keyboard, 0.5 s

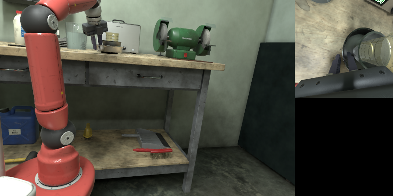R -255 15 1043, 4 90 44, 73 -33 60, 21. Camera 948, 2 25 97, 100 -9 0

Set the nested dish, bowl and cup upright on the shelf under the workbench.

> d1 f2 x21
